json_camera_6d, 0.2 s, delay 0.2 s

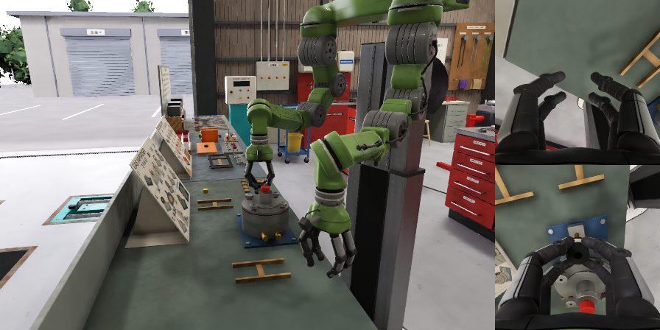R 42 69 1175, 1 96 27, 100 -1 -1, 9, tips 19 -12 146, 18 13 146, -18 14 146, -18 -13 146. L 175 220 747, 2 96 28, -65 -20 74, 37, tips 19 27 146, 18 -26 147, -18 -26 147, -18 27 146. Base. Camera 519, -1 -96 -28
{"right": {"position": [0.042, 0.069, 1.175], "rotation": [0.007, -0.274, 0.962, 1.000, -0.008, -0.010], "gripper": 0.009, "thumb": [0.019, -0.012, 0.146], "index": [0.018, 0.013, 0.146], "middle": [-0.018, 0.014, 0.146], "ring": [-0.018, -0.013, 0.146]}, "left": {"position": [0.175, 0.220, 0.747], "rotation": [-0.764, 0.193, -0.616, -0.645, -0.205, 0.736], "gripper": 0.037, "thumb": [0.019, 0.027, 0.146], "index": [0.018, -0.026, 0.147], "middle": [-0.018, -0.026, 0.147], "ring": [-0.018, 0.027, 0.146]}, "base": [0.000, 0.000, 0.000]}

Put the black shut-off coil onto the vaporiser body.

{"right": {"position": [0.041, 0.078, 1.179], "rotation": [0.007, -0.274, 0.962, 1.000, -0.007, -0.009], "gripper": 0.000, "thumb": [0.018, 0.004, 0.138], "index": [0.018, -0.010, 0.134], "middle": [-0.018, -0.009, 0.134], "ring": [-0.018, 0.009, 0.135]}, "left": {"position": [0.176, 0.220, 0.747], "rotation": [-0.764, 0.192, -0.616, -0.645, -0.205, 0.736], "gripper": 0.038, "thumb": [0.019, 0.027, 0.146], "index": [0.018, -0.027, 0.146], "middle": [-0.018, -0.027, 0.146], "ring": [-0.018, 0.027, 0.146]}, "base": [0.000, 0.000, 0.000]}
